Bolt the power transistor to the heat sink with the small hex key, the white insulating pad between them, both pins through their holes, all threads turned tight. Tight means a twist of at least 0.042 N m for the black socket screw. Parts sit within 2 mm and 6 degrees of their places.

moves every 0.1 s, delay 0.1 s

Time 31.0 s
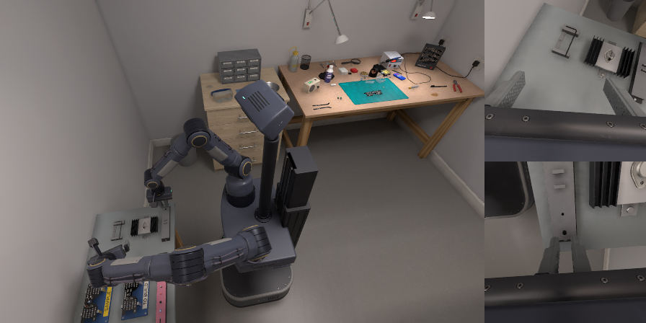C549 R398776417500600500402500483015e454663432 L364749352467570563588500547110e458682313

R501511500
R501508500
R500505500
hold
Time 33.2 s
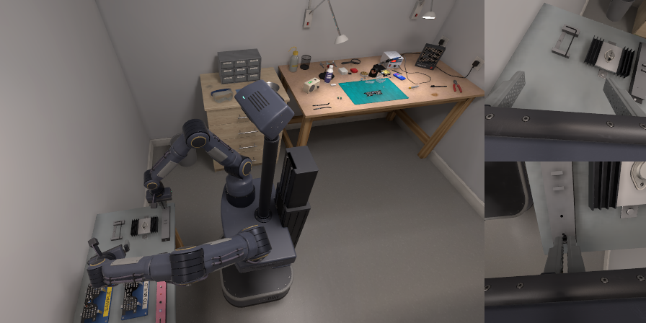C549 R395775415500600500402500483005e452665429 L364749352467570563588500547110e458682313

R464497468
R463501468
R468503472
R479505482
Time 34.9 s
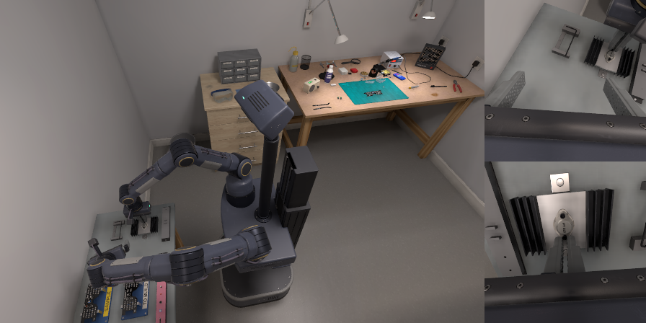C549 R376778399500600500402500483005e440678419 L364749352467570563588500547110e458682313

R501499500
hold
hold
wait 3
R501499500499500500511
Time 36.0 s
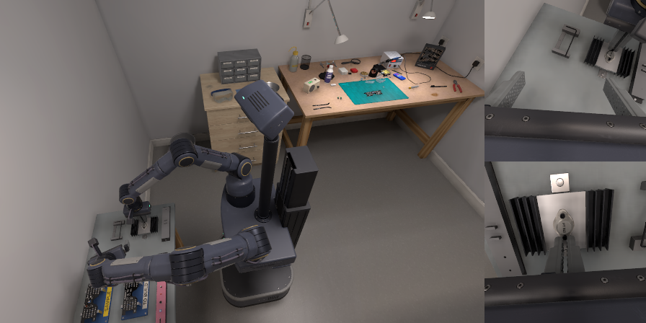C549 R376778398500600500402500483015e440678419 L364749352467570563588500547110e458682313

hold
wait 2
R501492501 L498506507500502500460
R499483502498497501500 L494513515500504500460
R491471503490485507500 L490520523500507500460
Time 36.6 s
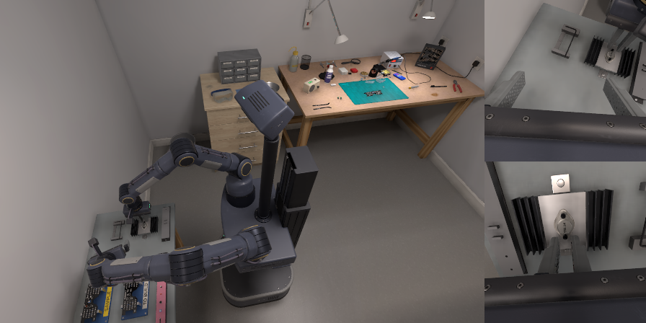C549 R376775398500600499402499481016e441677420 L363752354469570564590500544103e455684314

R484463504480471514500 L488522525500508500460
R479460505473461518500 L488524527500508500460
R478462506471457520500 L488524527500508501460
R478467506471456521500 L488524526500508501463
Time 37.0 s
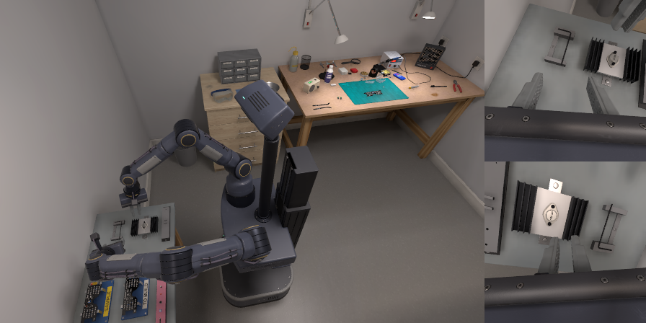C549 R368761400487592463425467443016e441669446 L358761364476570567594500534046e445693318

R480472505470456521500 L489523525500508500500
R482476506469455521500 L488524526499508500500
R483480507468454521500 L488525527499508500500
R486484507472460519500 L490522523500507500500
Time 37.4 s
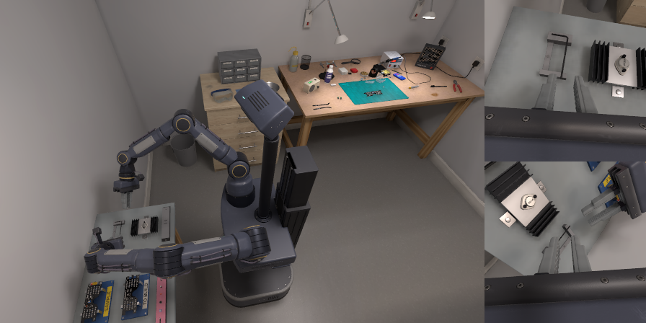C549 R361751402500565424481425436016e430682469 L353771375484571569597500523024e436704325

R490489506479470514500 L493516516500505500500
R497493503487482508500 L497508509
R500498501495492503500 L500502503500501501500
R502499499499498501500
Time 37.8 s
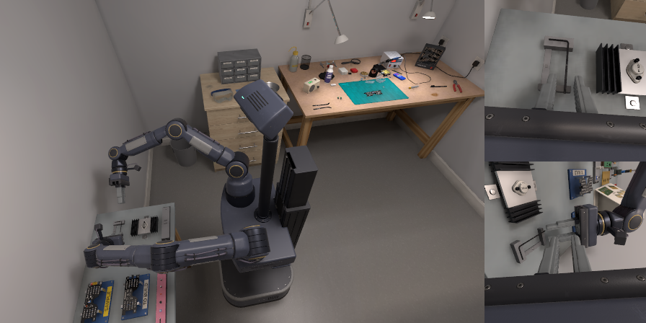C549 R358748405515549414509413451016e422695473 L350776380487571569598500518024e433710329

hold
L501499500
R501500500
R501500499
R501500498
hold
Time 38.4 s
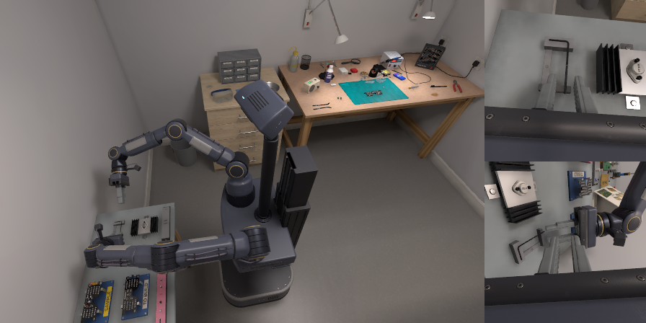C549 R358748404515550415509413451016e422695472 L350776380487571569598501518024e433710329

hold
hold
L501504504
L500508508
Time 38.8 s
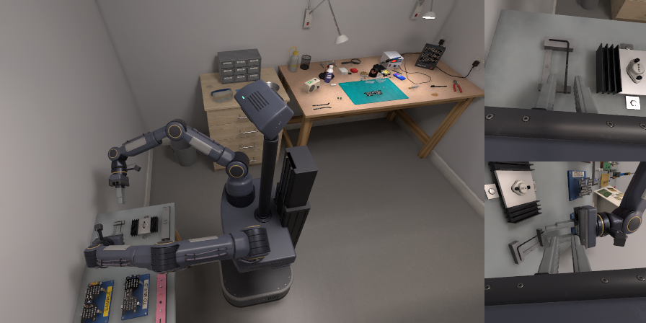C549 R358748404515550415509413451016e422695472 L350776380487571569598501518024e432711330

L500512512
L499511512500500500500
L500509510
L500504506
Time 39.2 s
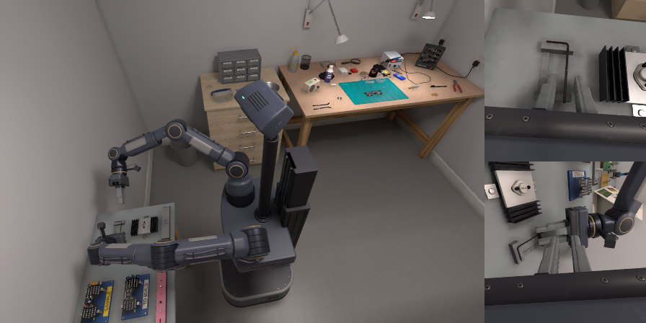C549 R358748404515550415509413451016e422695472 L350781385487571569598500518024e431714332

hold
L501499500
hold
hold
L501499500500500500476
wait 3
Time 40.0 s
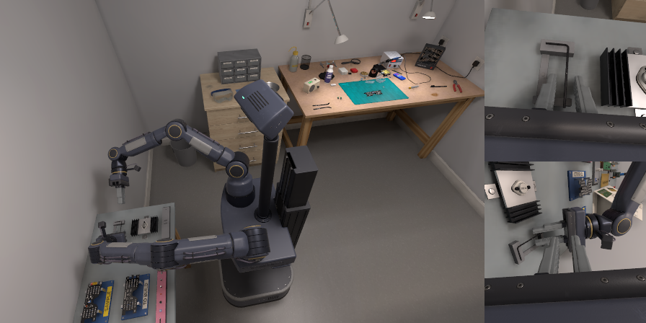C549 R358748404515550415509413451016e422695472 L350782385487571569598500518021e431714333

hold
hold
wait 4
L502493499
L502485500502500500500
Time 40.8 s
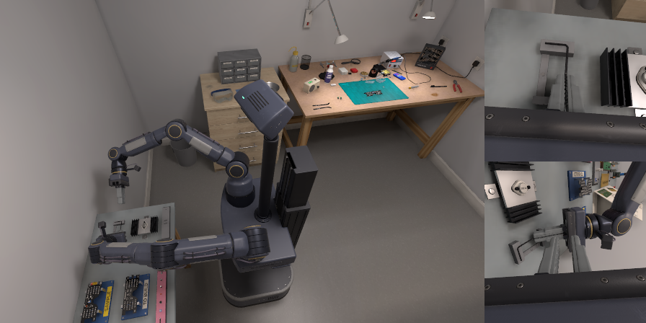C549 R358748404515550415509413451016e422695472 L350782385487571569598500518002e431714333

L506475501507500501500
L510471503512500502500
L514469503518500504500
L516471504522501504500
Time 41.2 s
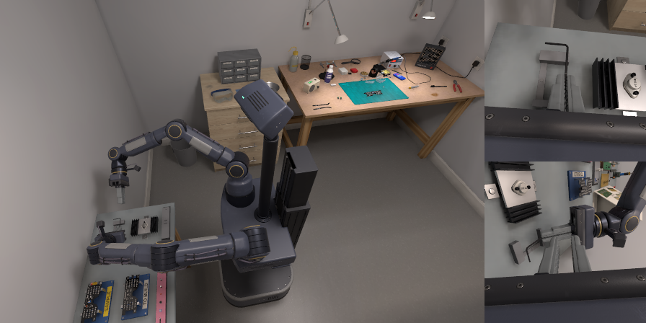C549 R358748404515550415509413451016e422695472 L352772386486562577598500518002e434709325

L517472503523501504500
L517473504522500504500
L514477503518500503500
L511483502514500503500
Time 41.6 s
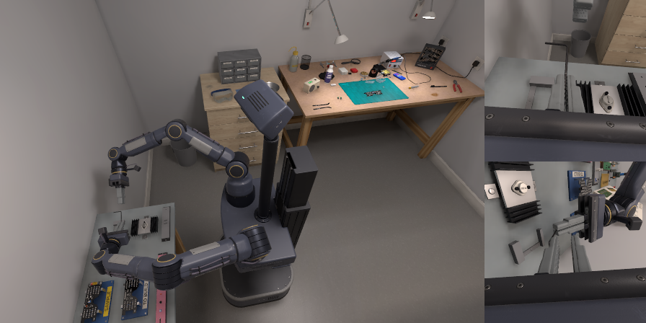C549 R358748404515550415509413451016e422695472 L358761388483535592598500518002e439711313

L506490501508500502500
L503496500
hold
hold
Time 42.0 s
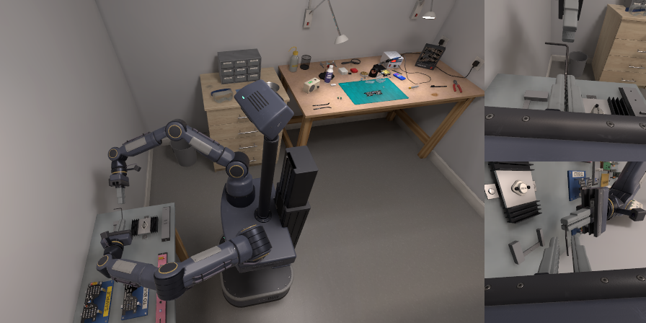C549 R358748404515550415509413451016e422695472 L360758388483526595598500518002e440713311

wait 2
R503503493
R504507486
R506511479
R506513476
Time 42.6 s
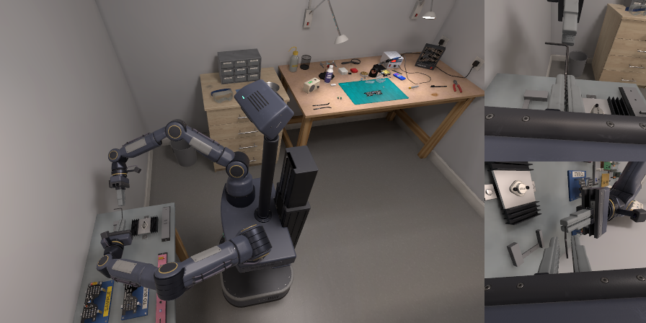C549 R358750400515550415509413451016e421695471 L360758388483526595598500518002e440713311

R505511478
R504509482
R503506488
R503504492
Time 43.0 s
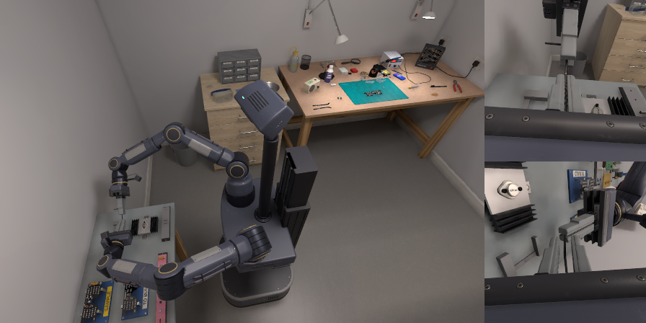C549 R360755392515550415509413451016e419697468 L360758388483526595598500518002e440713311

hold
hold
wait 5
R502498501
hold
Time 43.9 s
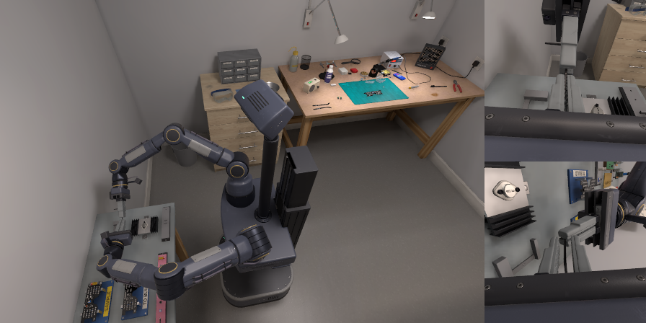C549 R360755390515550415509413451016e419697467 L360758388483526595598500518002e440713311

R501499500
hold
R501500500500500500484
hold
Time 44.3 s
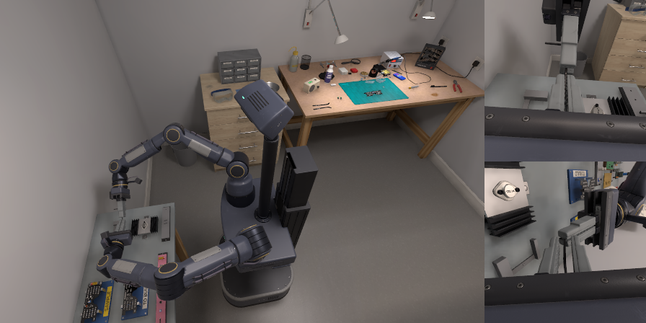C549 R360755391515550415509413451016e419697467 L360758388483526595598500518002e440713311

hold
hold
hold
hold
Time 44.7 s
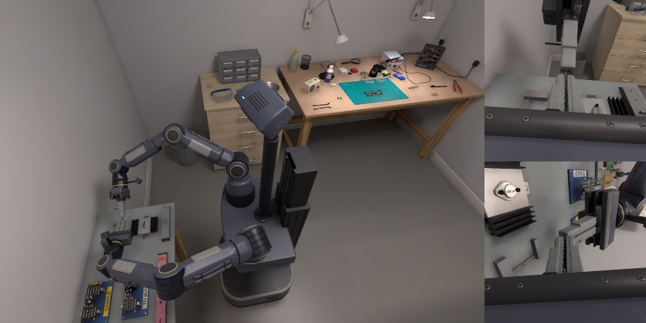C549 R360755391515550415509413451002e419697467 L360758388483526595598500518002e440713311

hold
hold
L501499500501500500518
hold
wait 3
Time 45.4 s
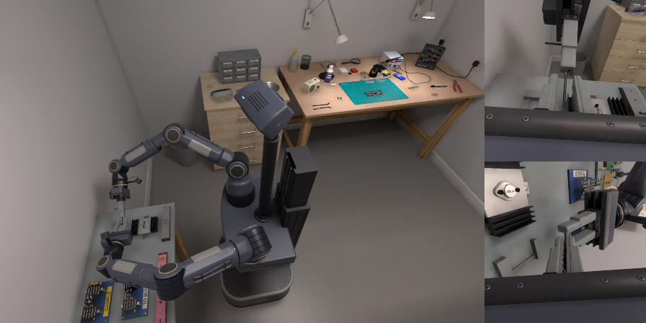C549 R360755391515550415509413451002e419697467 L360758388483525595598500518020e440713310

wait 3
R501496504 L502498496
R501494508503497502500 L503497492
R508496509515486511500 L504496487
R515499506527473521500 L504495485
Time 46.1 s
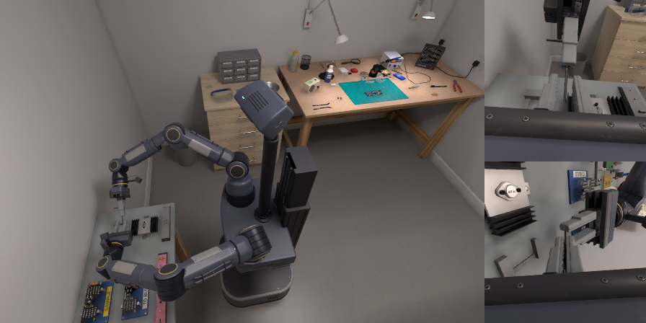C549 R360754393517552417512415449002e420695466 L361757386483525595598500518020e441712309

R519501504535465528500 L504495483
R518502504537464528500 L504495483
R517500505535462529500 L504495483
R516500505532459527500 L504494484e504501493
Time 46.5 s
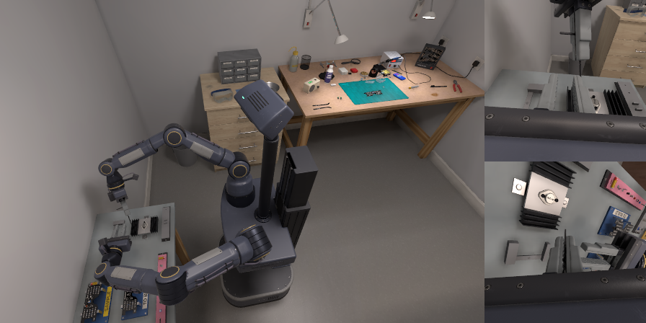C549 R367755394520590461565458437002e426684449 L362756379483525595598500518020e443711306

R514500505524453524500 L504494484e503502493
R512501503517448519500 L504494484e504500494
R511502503508444512500 L504495484e504499495
R511504503503442505500 L504495484e503500495
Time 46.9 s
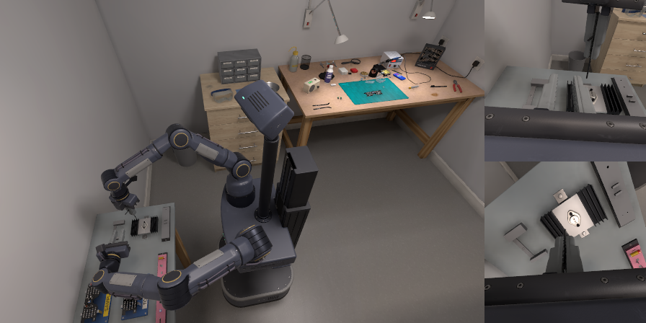C549 R372755396502600498599498488002e433677443 L363754372483525595598500518020e446710303

R510505504501441501500 L504495484e503500495
R509506502500442500500 L504495485e503500495
R508506501500441500500 L504495484e504500495
R507505501500442500500 L504494484e503500496
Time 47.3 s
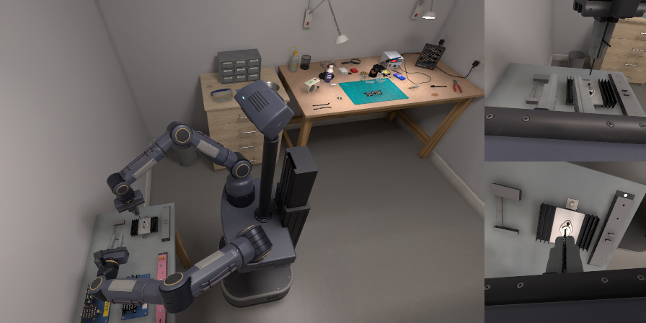C549 R376758397500600500577500564002e432677448 L364752365483525595598500518020e448710301

R505506501500441500500 L504494484e502501496
R504506501499444500500 L504495485
R503505501499453500500 L503496488
R502503501499466500500 L503497491
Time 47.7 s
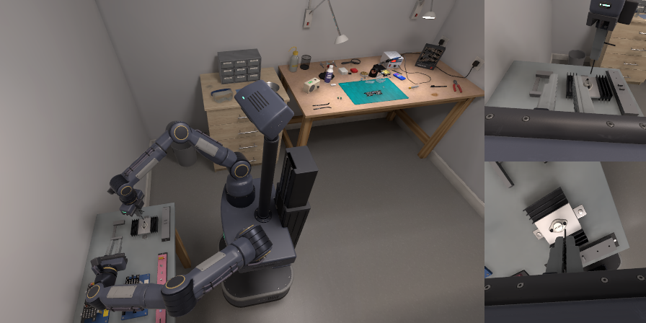C549 R377760397500600500506500600002e429680452 L365750359483525595598500518020e450709299

R501502501500481500500
hold
L501499501
hold
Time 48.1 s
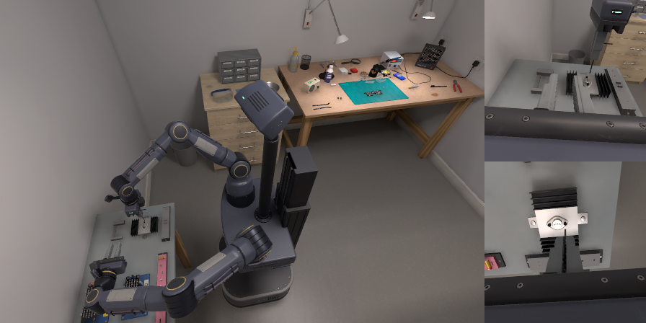C549 R377761397500600500483500598002e428681453 L366750357483525595598500518020e450709298

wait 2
R499502500
R497506499500499501500
R497508500
R500507500
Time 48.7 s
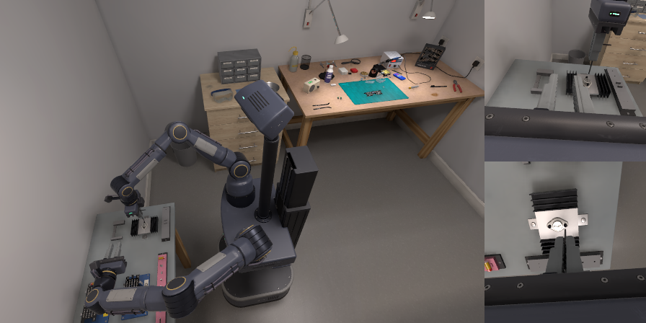C549 R376763396500600500482500598002e427682452 L366750357483525595598500518020e450709298

R501505501
R501504501
R501503501
R501502501
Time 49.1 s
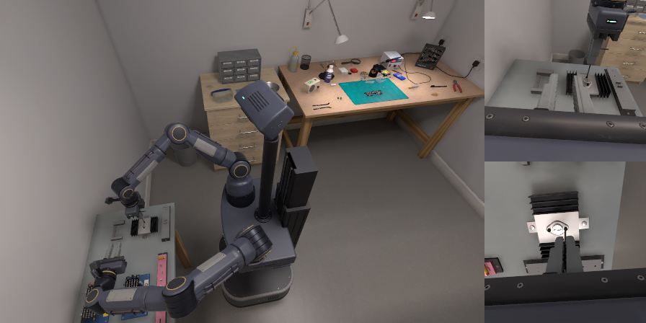C549 R376765397500600500482500598002e427683452 L366750357483525595598500518020e450709298

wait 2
R501499500
R502498500
hold
R501500501
R500502501
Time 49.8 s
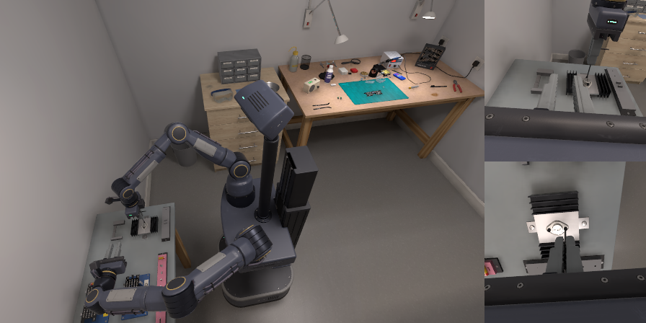C549 R377765396500600500482500598002e427682452 L366750357483525595598500518020e450709298

hold
R501502501
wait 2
R500500501
R500498501
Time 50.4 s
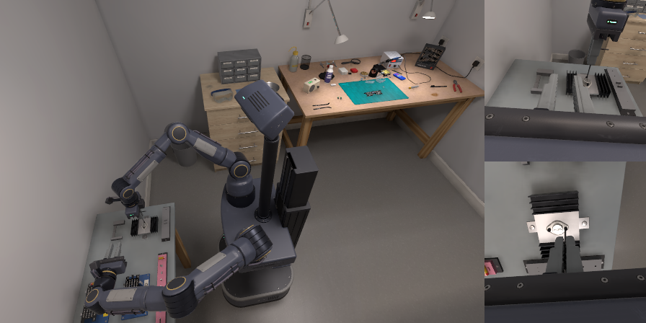C549 R377765396500600500482500598002e427682452 L366750357483525595598500518020e450709298

R500499501
R501500501
R501502501
R501502501
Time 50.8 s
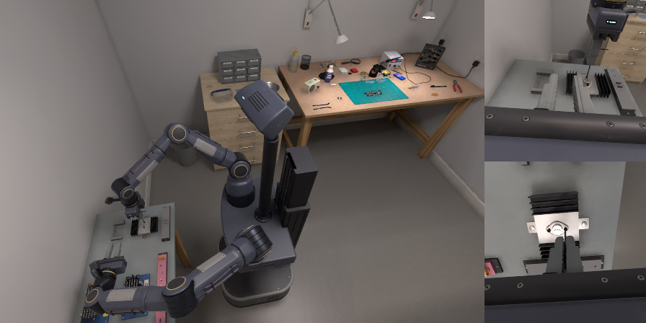C549 R376765397500600500482500598002e427683452 L366750357483525595598500518020e450709298

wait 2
R501499501
R501497501500504500500
R501497501500522500500
R501498500500541500500
R501499500500552500500
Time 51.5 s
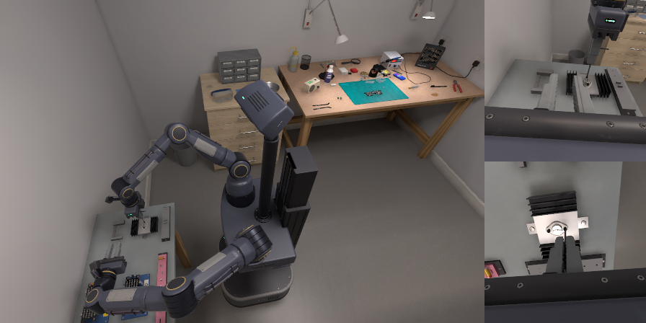C549 R376765397500600500501500600002e428681451 L366750357483525595598500518020e450709298

R501499501500551500500
R501500501499533500500
R501502501
R501502501500502500500
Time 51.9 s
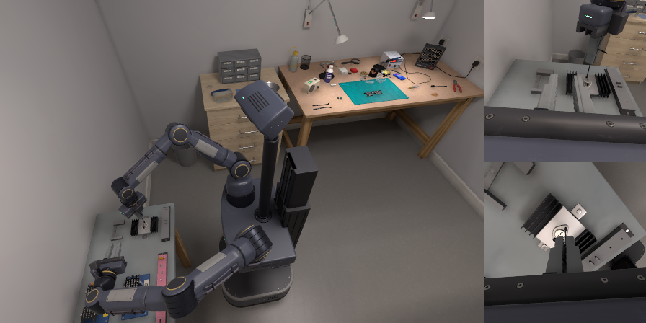C549 R376765397500600499555501583002e430679449 L366750357483525595598500518020e450709298

R501502501
hold
hold
R501500501
R501498501500496500500
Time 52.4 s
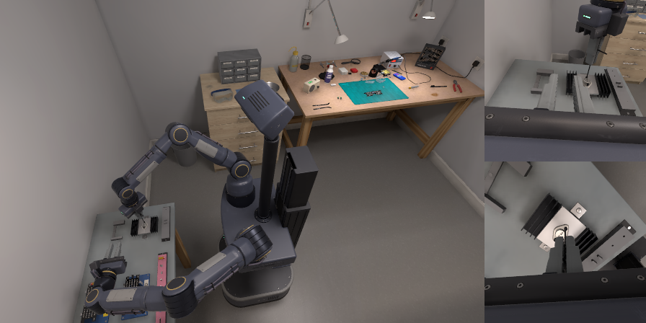C549 R376765397500600500556500583002e430679449 L366750357483525595598500518020e450709298

R501498501500480500500
R501498501500466500500
R500500501500472500500
R500502501
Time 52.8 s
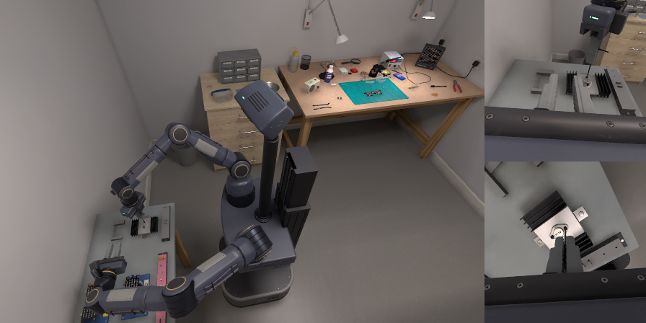C549 R376765397500600500526500597002e428681450 L366750357483525595598500518020e450709298

hold
R502502500
hold
hold
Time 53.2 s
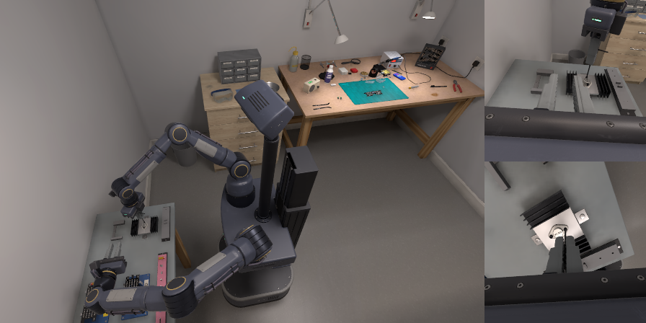C549 R376765397500600500524500597002e428681450 L366750357483525595598500518020e450709298

R501499501
R501497501500503500500
R501497501500520500500
R501498501500536500500
R501500501500530500500
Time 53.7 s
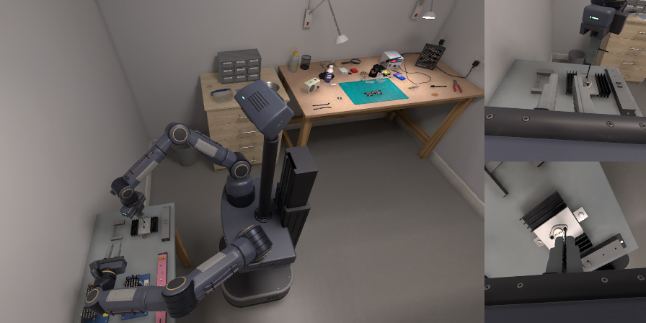C549 R376765397500600500547500588002e429680449 L366750357483525595598500518020e450709298

R501502501
R501502500
R501502501
hold
hold
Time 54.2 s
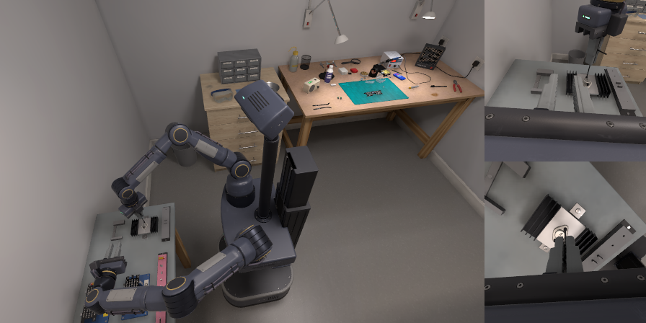C549 R376765397500600500557500582002e430679448 L366750357483525595598500518020e450709298

R501499501
R501497501500497500500
R501497500500484500500
R501498500500469500500
R501499500500461500500
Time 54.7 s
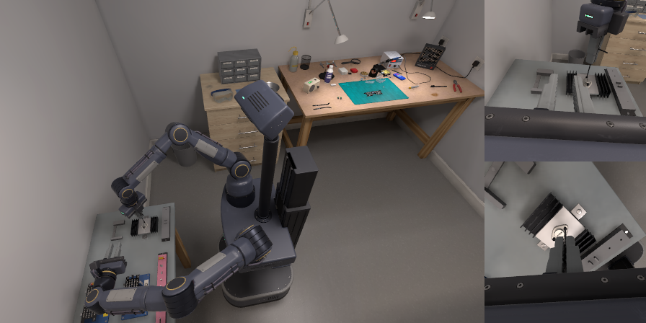C549 R376764397500600500539500592002e429680449 L366750357483525595598500518020e450709298

R500499501500462500500
R501501501500475500500
R501503501
R501503500
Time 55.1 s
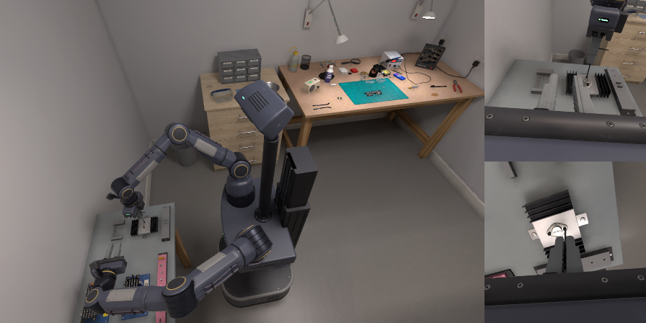C549 R376765397500600500503500600002e428682451 L366750357483525595598500518020e450709298

hold
R501502500499500500500
hold
hold
R501500500
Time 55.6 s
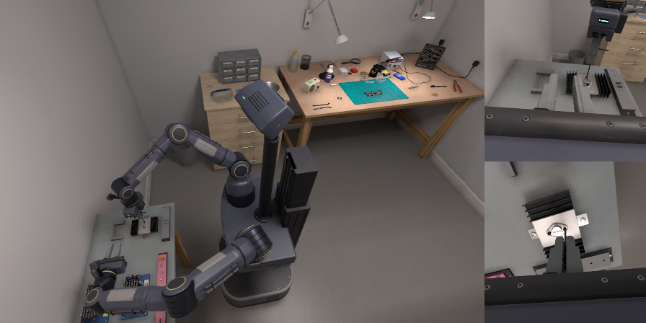C549 R376765397500600500503500600002e428682451 L366750357483525595598500518020e450709298

R501498500
R501499500
R501501500
hold
R501502501
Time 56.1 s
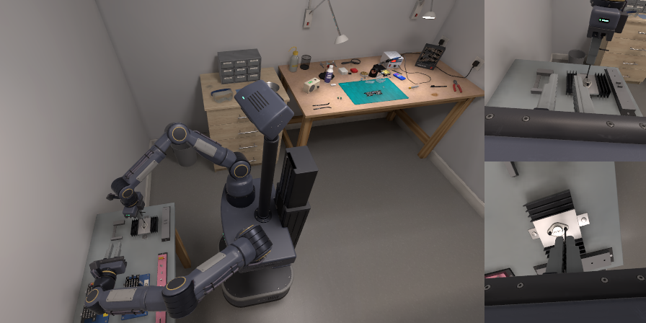C549 R376765397500600500503500600002e428682451 L366750357483525595598500518020e450709298

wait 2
R501499500
R501497500500504500500
R501497501500522500500
R501498501500539500500
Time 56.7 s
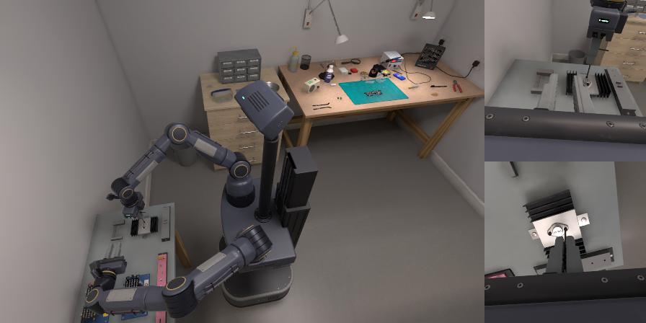C549 R376765396500600500505500600002e428682451 L366750357483525595598500518020e450709298

R501500501500532500500
R501502501
R501502501
R501502501
